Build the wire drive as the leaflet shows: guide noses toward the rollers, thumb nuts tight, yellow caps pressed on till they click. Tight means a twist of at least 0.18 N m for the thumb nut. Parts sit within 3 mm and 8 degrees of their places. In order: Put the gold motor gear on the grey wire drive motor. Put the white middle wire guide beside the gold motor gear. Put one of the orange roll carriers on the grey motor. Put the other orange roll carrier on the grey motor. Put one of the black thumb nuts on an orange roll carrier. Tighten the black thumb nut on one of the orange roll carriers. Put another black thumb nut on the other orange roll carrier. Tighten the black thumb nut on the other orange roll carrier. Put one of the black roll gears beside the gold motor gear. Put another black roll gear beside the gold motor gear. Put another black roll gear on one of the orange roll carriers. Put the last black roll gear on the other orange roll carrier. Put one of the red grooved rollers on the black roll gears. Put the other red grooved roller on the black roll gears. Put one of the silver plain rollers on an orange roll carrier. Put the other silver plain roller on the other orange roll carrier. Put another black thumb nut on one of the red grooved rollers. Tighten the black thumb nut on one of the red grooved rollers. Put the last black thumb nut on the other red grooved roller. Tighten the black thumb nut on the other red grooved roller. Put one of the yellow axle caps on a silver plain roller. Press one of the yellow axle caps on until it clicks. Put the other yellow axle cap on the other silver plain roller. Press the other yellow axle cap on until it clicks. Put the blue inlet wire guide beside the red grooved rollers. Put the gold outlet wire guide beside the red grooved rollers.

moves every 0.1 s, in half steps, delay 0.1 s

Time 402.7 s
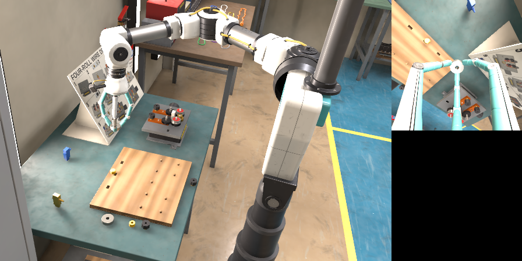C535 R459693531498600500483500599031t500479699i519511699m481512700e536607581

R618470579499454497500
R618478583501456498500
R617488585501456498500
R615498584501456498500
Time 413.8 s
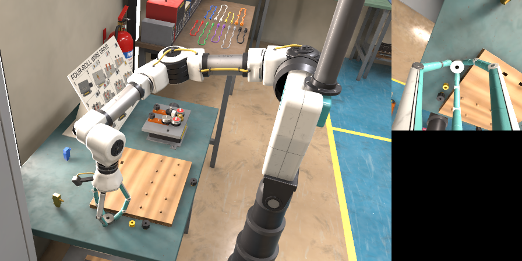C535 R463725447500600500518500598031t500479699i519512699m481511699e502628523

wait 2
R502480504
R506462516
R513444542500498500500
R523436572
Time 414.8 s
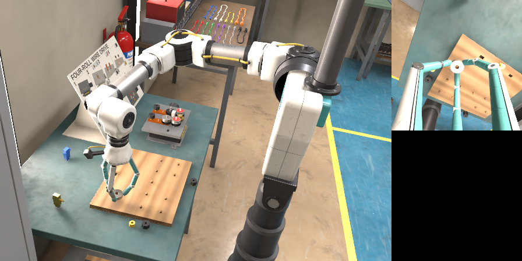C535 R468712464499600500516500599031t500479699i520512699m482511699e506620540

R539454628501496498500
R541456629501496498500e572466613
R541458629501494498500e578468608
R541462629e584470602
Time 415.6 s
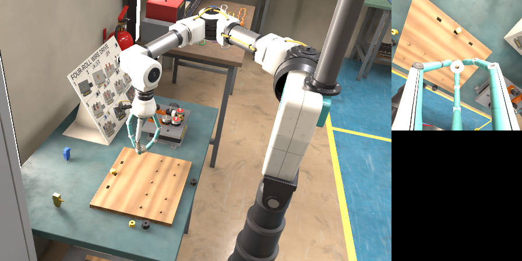C535 R482698510500600500510500599031t500479699i520511699m482511699e535609580

R541472631501494498500
R539472630
R541476631500496500500
R541478631500496500500
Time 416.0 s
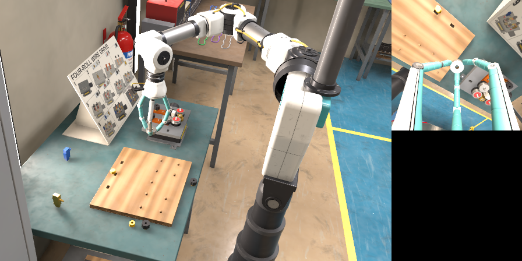C535 R487694530500600500508500600031t500479699i520511699m482511699e549608589

R541480631500494500500e615496543
R540484633e610494536
R540488633503496499500
R541494631503496499500
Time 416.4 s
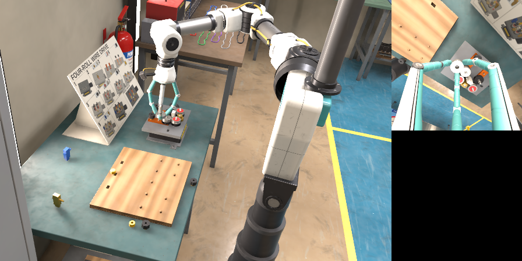C535 R495692555500600499505501600031t500479699i520511699m482511699e572607598

R539502620503496499500i481490493m517489493
R534510605500496500500
R527520577
R517526551
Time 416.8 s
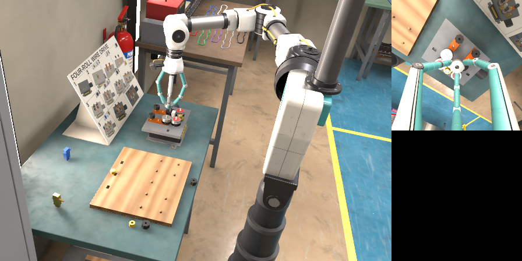C535 R500693573500600499503501600031t500479699i519512699m482511699e585609600

R510520525503498499500
hold
hold
hold
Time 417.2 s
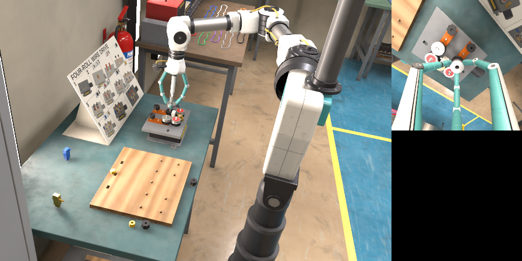C535 R501696577500600500502500600031t500479699i519512699m482511699e586610600

hold
hold
Ri482488493m518490493
R500496496
hold
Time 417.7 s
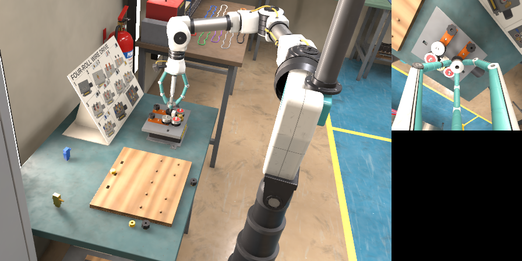C535 R501696577500600500502500600031t500479699i520511699m482511699e586610600

hold
R499496497
hold
R499500497
R501504498
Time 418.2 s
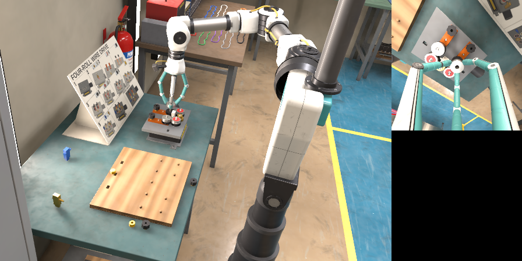C535 R501696577500600500502500600031t500479699i520511699m482511699e586610600

R501508498
R501510498
R502510497i481490493
R502510497
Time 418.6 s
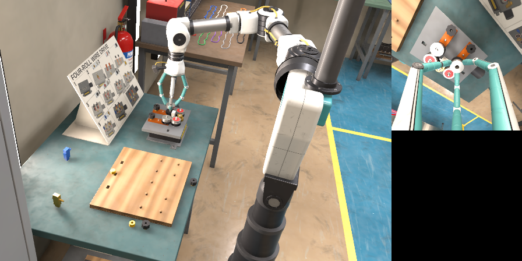C535 R501698577500600500502500600031t500479699i519511699m482511699e585610600

R502508497
R502506497
R502504497
R502504497
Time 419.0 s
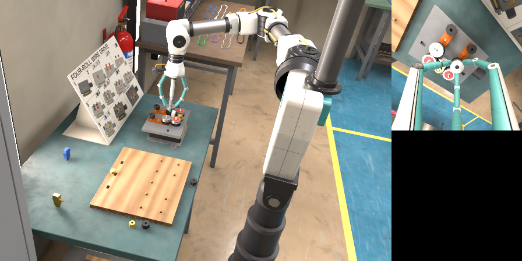C535 R501700577500600500502500600031t500479699i519512699m482511699e585610600

R502504497
R501506498m517489494
R501508498
R501510498
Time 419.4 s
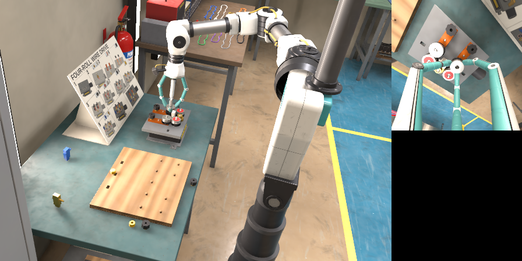C535 R501700577500600500502500600030t500479699i519512699m482511699e585611600

R501496498
hold
hold
R502498497
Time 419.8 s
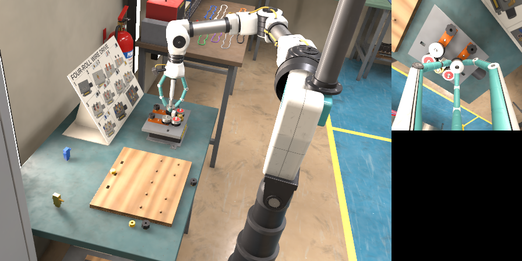C535 R501700577500600500502500600031t500479699i519512699m482511699e585611600

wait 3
R502494497
hold
R504494498
R504496498
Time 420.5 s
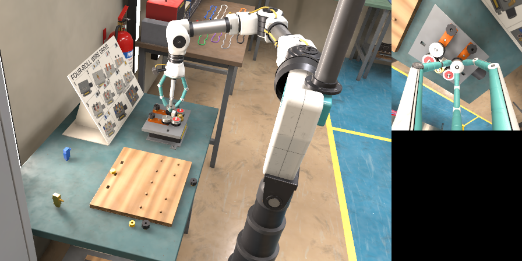C535 R501700577500600500502500600031t500479699i519512699m481511699e585611600

R504500498
R501502498
R501504498
hold
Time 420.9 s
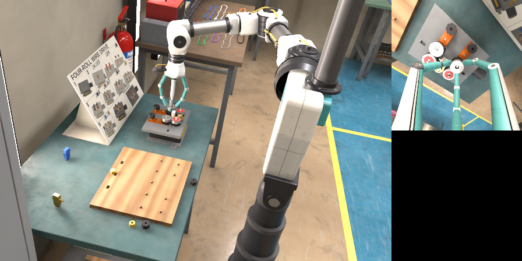C535 R501700577500600500502500600031t500479699i519512699m482511699e586611600

R502502497
R502502497
R502504497
R501504498
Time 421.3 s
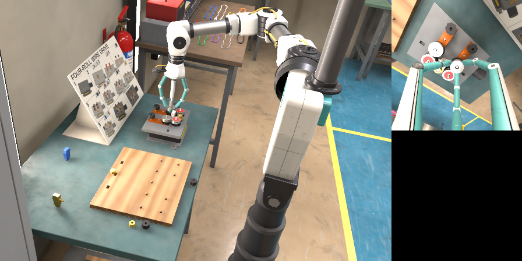C535 R501701577500600500502500600031t500479699i519512699m482511699e586611600

R501504498
R502506497i482488494m518490494
R502506497
R502504497
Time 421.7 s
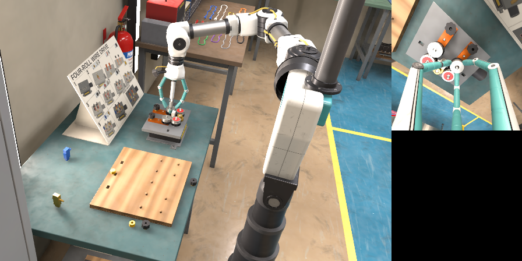C535 R501702577500600500502500600031t500479699i519512699m482511699e585611600

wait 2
R501500498t501510497i486491495m513492495
Rt500503499i495497499m505497499
Rt500499500i501500500m499500500
Rt500499500i501501500m499501500
Rt500499500i501501500m499501500
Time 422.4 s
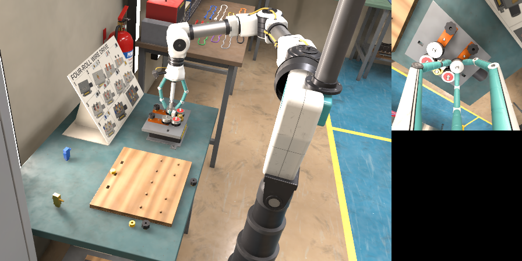C535 R501703577500600500502500600034t500477699i521512699m481512699e585611600

Rt500498500i502501500m498501500
hold
Ri501500500
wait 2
R500494496
R500476496
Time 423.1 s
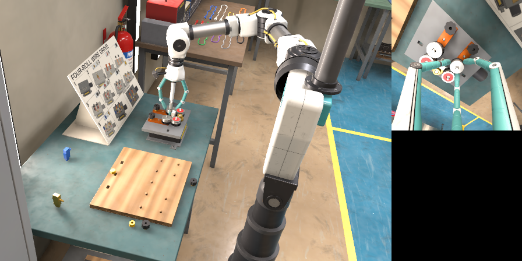C535 R501703577500600500502500600038t500475699i523513700m479513699e585612600

R501456491
R501440469499494502500
R499436442499484502500t500499500m499500500
R495448411500470500500
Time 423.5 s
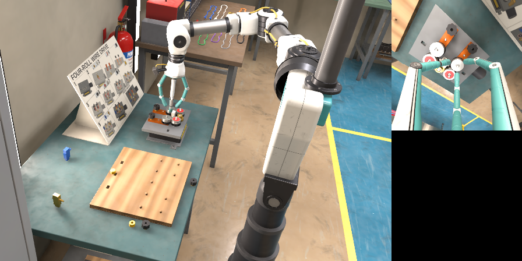C535 R501698576500600500501500600038t500475699i523513700m479513699e586610600

R494464391501460498500
R492480380501452498500e445492493
R491490378498450499500e437490490
R494498377498450499500
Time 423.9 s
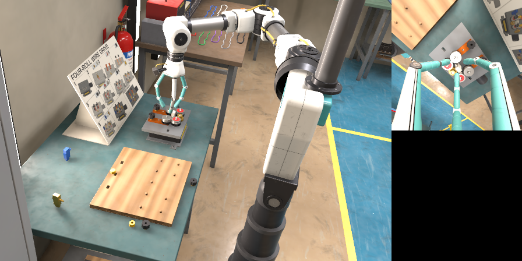C535 R500691558500600500478500598039t500474699i523513700m478513699e577608599

R494502377498450499500
R494504377500450500500
R492506376500450500500
R494508377500450500500
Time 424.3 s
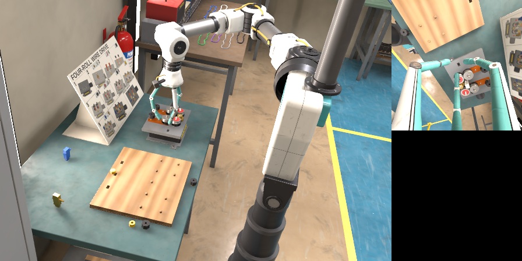C535 R499692541500600500455500589039t500474699i523513700m478513699e566608596

R495510375498448499500
R495512375498448499500
R494514377497450501500e412504452
R494514377499450502500
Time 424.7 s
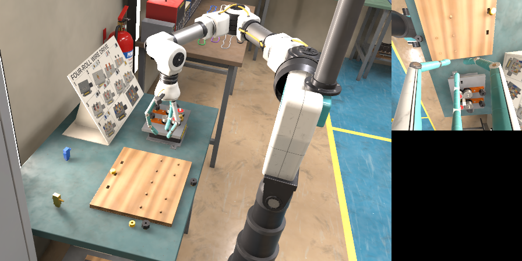C535 R497694521501600500431500572039t500474699i523513700m478513699e550609590

R496516378499450502500
R496518378500450500500
R493520379500450500500
R493520379500450500500
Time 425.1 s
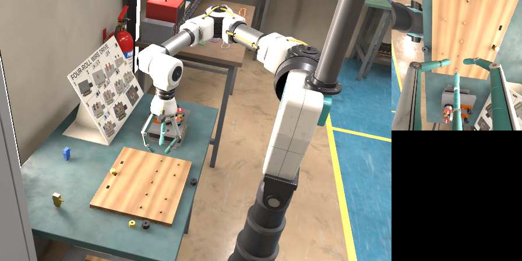C535 R496697501500600500413500550039t500474699i523513700m478513699e534610579

R495522380500450500500
R495524380499448502500
R495526380499448502500
R495530380497450501500e437520407
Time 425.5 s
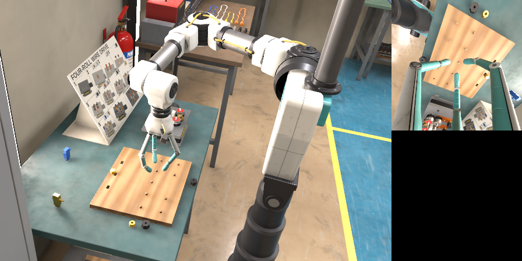C535 R495700482501600500403501523039t500474699i523513700m478513699e519613564

R496532381498450499500
R495536382500450500500
R494538384499450502500
R494542391499452502500
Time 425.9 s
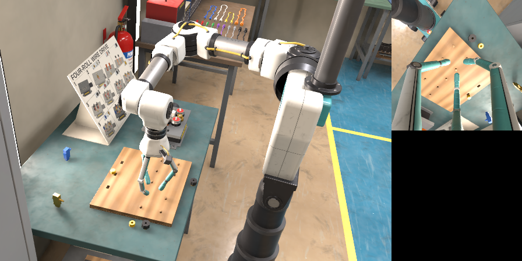C535 R493707460501600500400501490039t500474699i523513700m478513699e507618543

R495546404499456502500
R497548427499470502500
R499544450499484502500
R500530474
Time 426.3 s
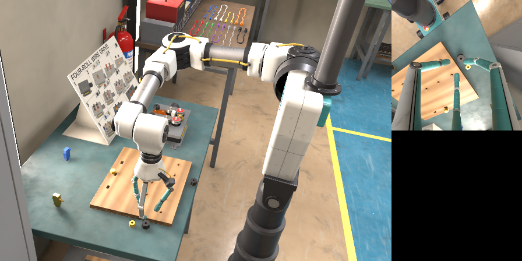C535 R492713446501600500405501469039t500474699i523513700m478513699e503622532

hold
hold
R502500497
hold
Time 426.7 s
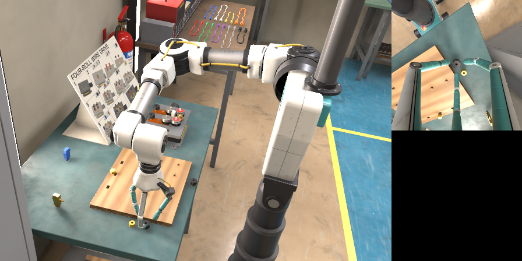C535 R492717443500600500406500467039t500474699i523513700m478513699e502624529

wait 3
R503500499
hold
hold
R501506498500498500500t500502500i497499500m502498500
R501514498t500506499i491495498m508495498
R501520498t500502500i497499500m502499500
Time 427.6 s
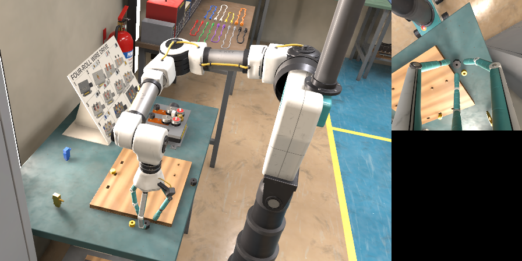C535 R492718443500600500406500467036t500476699i521512699m479512699e503625529

R501524498t500499501i502501501m498501501
R501520498502500501500
R501516498t500499500i502501500
hold
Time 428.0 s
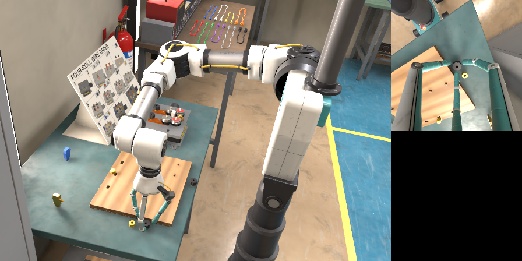C535 R492722443500600500406500466035t500476700i521512700m479512700e503627528

hold
hold
hold
R502500497t500505500i496498500m505497500
hold
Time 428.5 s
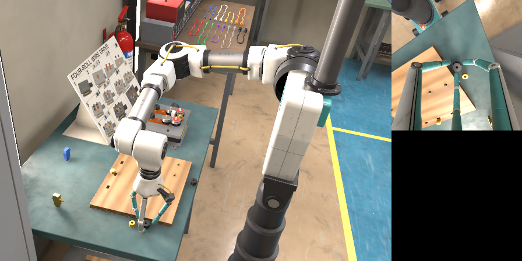C535 R492723443500600500406500466035t500476699i521512699m479512700e503627528

Rt500505500i496498500m505497500
Rt500505500i496498500m505497500
Rt500505500i496498500m505497500
R501498498t500499500i500499500m501500500
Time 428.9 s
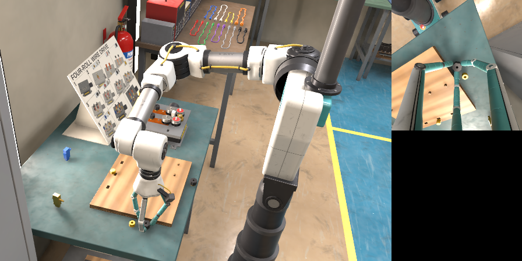C535 R492723443500600500406500466022t500483700i516509700m485508700e503627528

Rt500504498i494496498m507496497
Rt500509497i488493496m513493495
Rt500513496i483491494m516491494
Rm515491494
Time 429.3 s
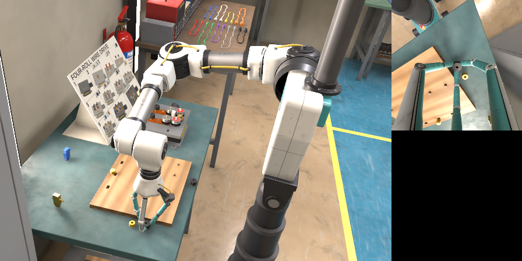C535 R492723443500600500406500466020t500484699i515509700m487507699e503627528

Rt500507498i489494496m510494496
hold
Rm511495496
hold
hold
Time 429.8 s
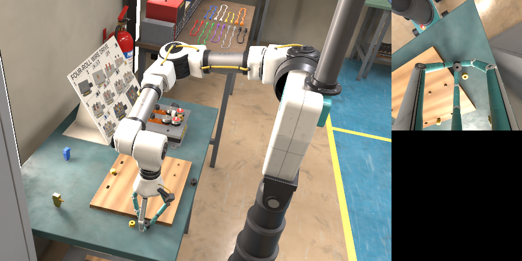C535 R492723443500600500406500466020t500484699i515509700m487507699e503627528

R501480506
R504462517
R507442545500502500500
R512436574500504500500
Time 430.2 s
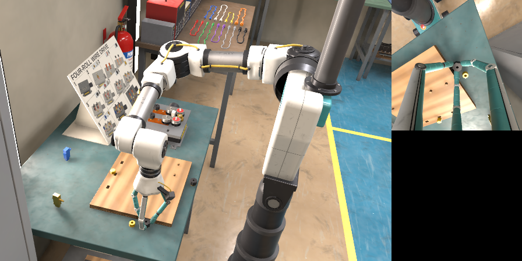C535 R492721444500600500406500467020t500484699i515509700m487507699e503626529

R515436605500506500500
R519440622501508498500
R520446632501508498500
R518450633501508498500
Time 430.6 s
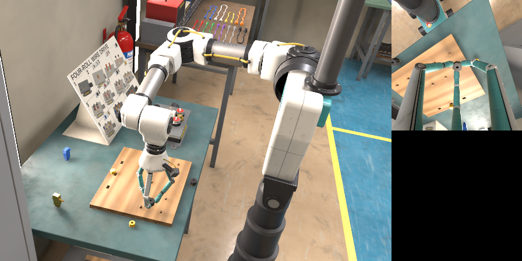C535 R494711459500600500405500469020t500484699i515509700m487507699e508619545

R520454635501508498500
R520458635501508498500
R521462637503508499500i488493495m511495496
R521464637502508501500e612472611
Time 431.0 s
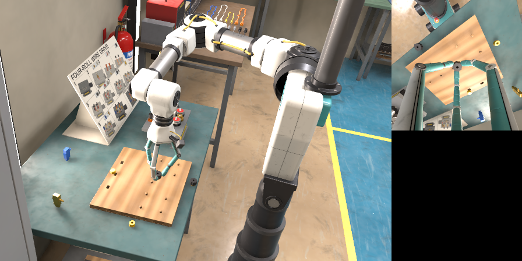C535 R497703482500600500404500474019t500484699i515509700m487507699e520613566

R521466637502508501500e619470603
R521468637501508498500
R520470639501508498500
R520472639501508498500
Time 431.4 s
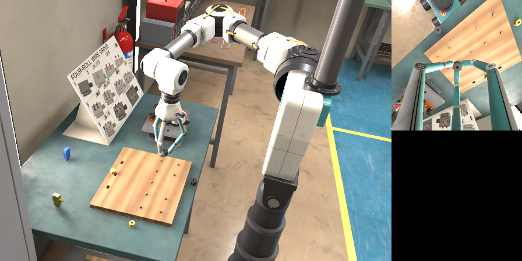C535 R500698505499600500402499478019t500484699i515509699m487507699e539608583

R520476639501508498500
R521476640503508499500e633496555
R520480639503508499500e630496546
R520482639502508501500e625498535
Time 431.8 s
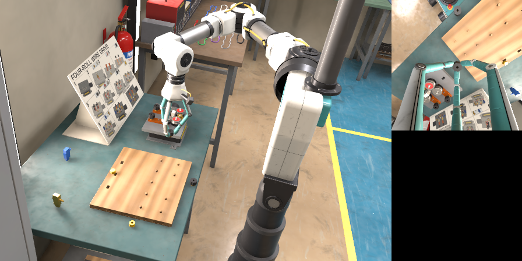C535 R504694528500600500402500482019t500484699i515509699m487507699e561607594

R519490629500508500500e611504527
R517496613e592506519
R514504588501504498500e569506511
R509510563503502499500
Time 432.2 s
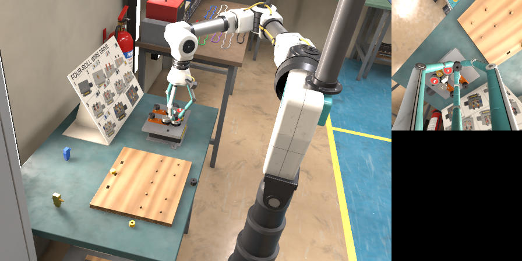C535 R507692550500600499401500487019t500484699i515509699m487507699e580607599

R506510535
hold
hold
hold
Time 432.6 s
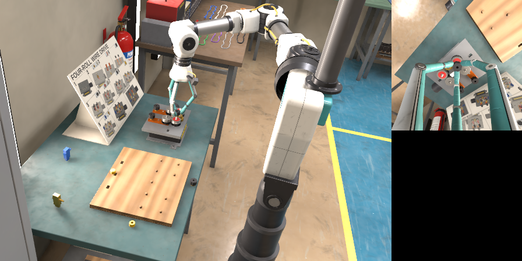C535 R508694559500600500401500487019t500484699i515509699m487507699e585608600

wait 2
R501498498
R501500498
R501504498m512496496
R501508498
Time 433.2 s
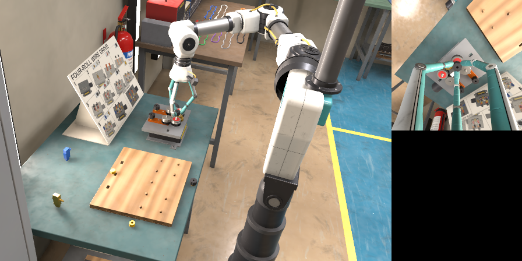C535 R508694559500600500401500488019t500484699i515509699m487508699e585608600

R499512497
R499512497
R500512496
R502510497
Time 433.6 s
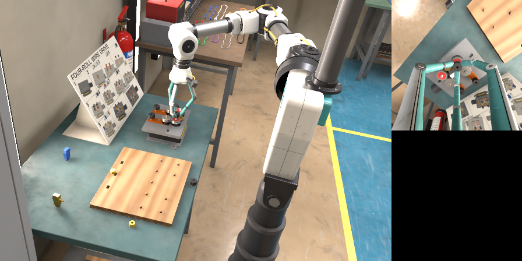C535 R507696559500600500401500488020t500484699i515509699m487508699e584608600

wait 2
Rt500509497i485492494m513494495
Rt500510497i484491494m515493495
Ri483491494
Rt501513496i480490492m518491493
R500500496t501514495i478489491m520490492
R500500496499508502500i478488491
